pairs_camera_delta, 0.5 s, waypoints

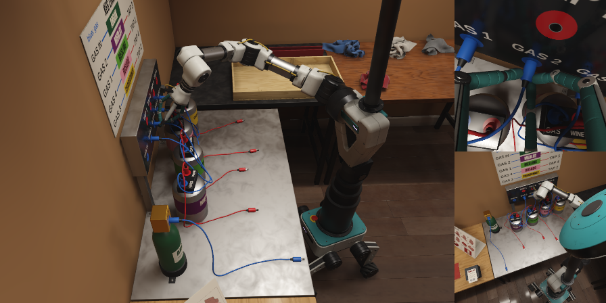R -271 -118 1391, -57 60 57, 12 -62 77, 9, tips 0 -18 197, 4 6 196, -6 5 195. Base. Camera 1181, -2 -71 -70

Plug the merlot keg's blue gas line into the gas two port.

position x=+1 y=+0 z=+0 rotation rx=-0.1 ry=+0.0 rz=+0.8 grip=-9 thumb thumb_x=+0 thumb_y=-1 thumb_z=+0 index index_x=+0 index_y=+0 index_z=+1 middle middle_x=+0 middle_y=+0 middle_z=+1 | base forward=+0 left=+0 turn_left=+0.0
